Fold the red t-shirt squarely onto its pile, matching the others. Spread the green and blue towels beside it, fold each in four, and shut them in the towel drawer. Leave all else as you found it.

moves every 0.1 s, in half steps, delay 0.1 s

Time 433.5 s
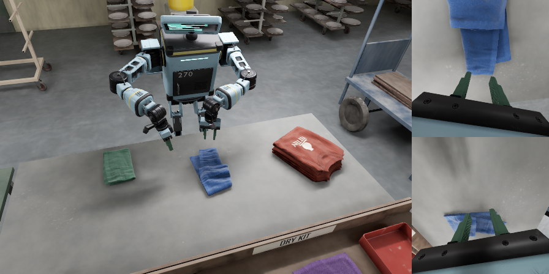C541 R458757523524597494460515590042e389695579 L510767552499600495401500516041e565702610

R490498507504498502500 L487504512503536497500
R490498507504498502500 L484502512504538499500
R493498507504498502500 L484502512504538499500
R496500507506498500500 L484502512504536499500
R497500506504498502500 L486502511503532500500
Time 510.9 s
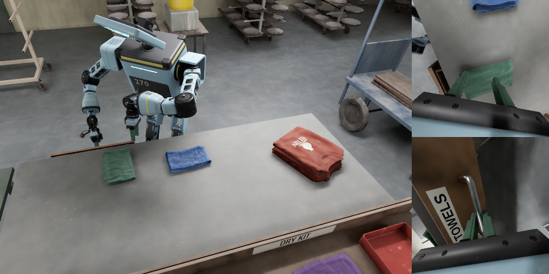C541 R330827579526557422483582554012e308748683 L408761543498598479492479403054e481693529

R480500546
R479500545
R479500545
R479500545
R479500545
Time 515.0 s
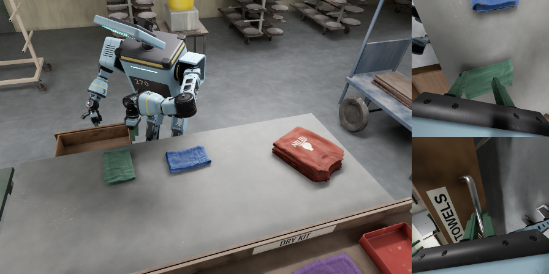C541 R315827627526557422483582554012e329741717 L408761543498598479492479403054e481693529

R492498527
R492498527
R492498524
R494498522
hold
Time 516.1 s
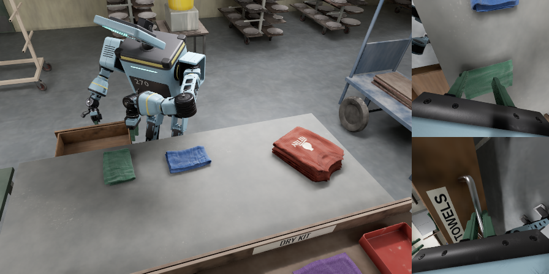C541 R314827632526557422483582554012e331740719 L408761543498598479492479403054e481693529

R492498527
R492498527
R494498525
R494498522
hold
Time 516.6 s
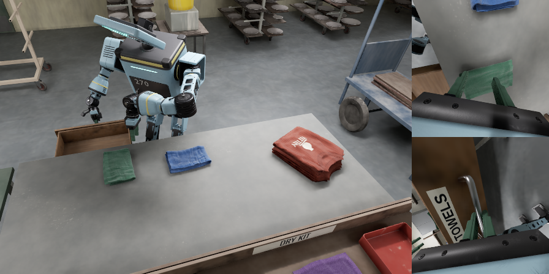C541 R313827635526557422483582554012e332739720 L408761543498598479492479403054e481693529

hold
hold
R495498515
R495496518
R495496524
R492496527
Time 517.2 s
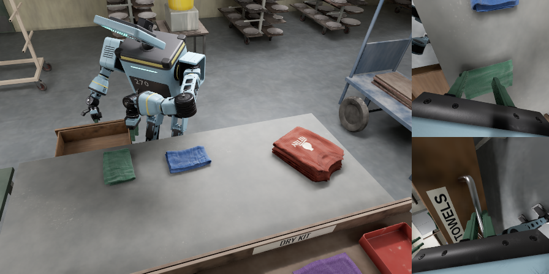C541 R312827637526557422483582554012e332739720 L408761543498598479492479403054e481693529

R493496528
R492496527
R495496524501500501500
R495496521
hold
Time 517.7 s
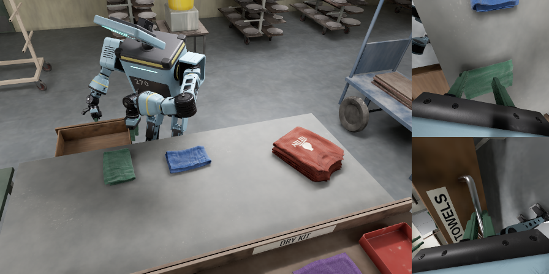C541 R311827640526557422483582554012e333738721 L408761543498598479492479403054e481693529

hold
R497496514
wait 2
R498498507
R500498503501500501510
R500498503501500501505
R501500501501500501509
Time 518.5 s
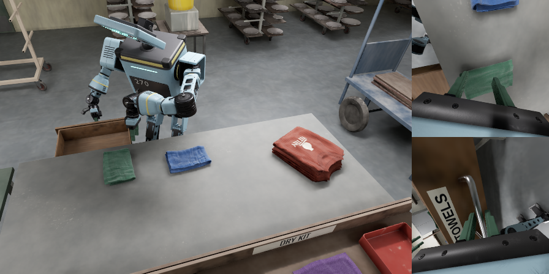C541 R311827641525557422483582555020e333738722 L408761543498598479492479403054e481693529

hold
R500500500
hold
R499498501
R495490513
R491482525
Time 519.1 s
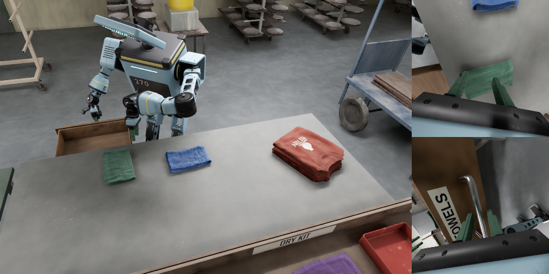C541 R311826642525558422482582555031e333737722 L408761543498598479492479403054e481693529

R489478532500500500503
R491476531
R492480524
R494488517
R497494508
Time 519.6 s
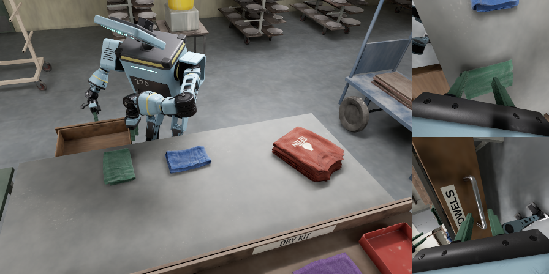C541 R308821649525558422482582555034e334731726 L408761543498598479492479403054e481693529

hold
R500500500
hold
R500498500
R500490500
R500480500501500501503
R499462499504502502500
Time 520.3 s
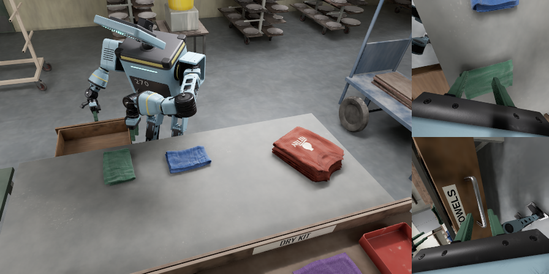C541 R308819649525558422482582555034e333729727 L408761543498598479492479403054e481693529

R497442497507502502504
R499426496508502503500
R497420491508502503503e499430523
R499418487510502502500e512442522
R499420484511504503504e519450520
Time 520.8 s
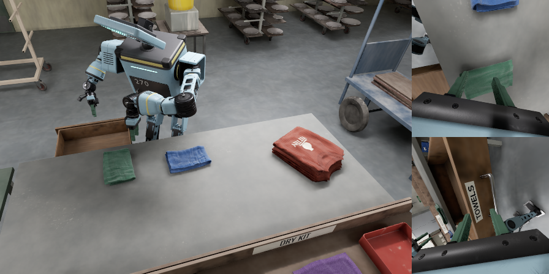C541 R308801648522564426482577561044e332711733 L408761543498598479492479403054e481693529

R499424476517502506500e521466516
R501428466521500508500e517488509
R501436455522502506500e496496498
R505444444521502505505e475504488
R508450435520502506500e462520478
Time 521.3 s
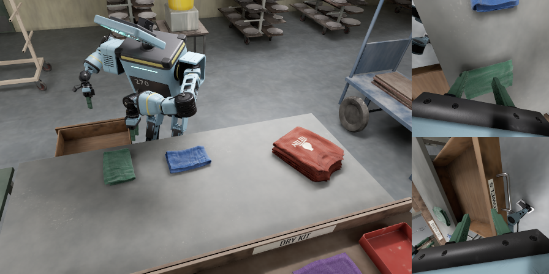C541 R309781639518577438478564573053e332706734 L408761543498598479492479403054e481693529

R508456432520502506500e457544469
R508460429520502506500e443558452
R507462425520502506504e430554437
R507466425521502505500e405520419
R508470424522502506500e386476399
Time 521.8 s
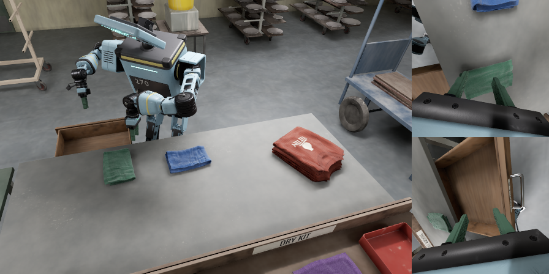C541 R312770620513588454476548584057e314717719 L408761543498598479492479403054e481694528

R511470421524500508500
R512476423522500506503
R514480424521500505500
R512480425520500506500
R512486431520500506500
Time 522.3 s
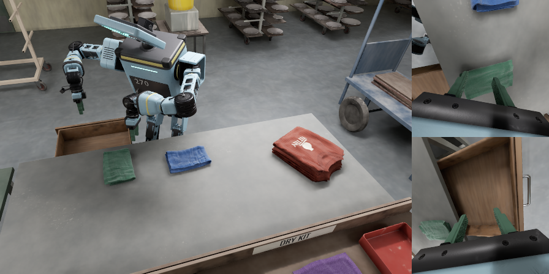C541 R315763599508596474473527593060e288696683 L408761543498598479492479403054e481693529

R510490438518500505500
R509494454511500503500
R507496469507500502500
R503498486
hold
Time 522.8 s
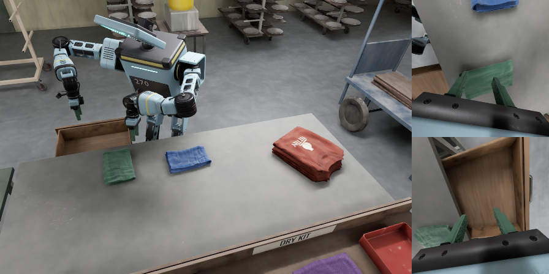C541 R317761586504599487473514595060e285683661 L408761543498598479492479403054e481693529

hold
L502500496500504500500
L503500489500510500500
L506502478499518501500
L509502469497524503500
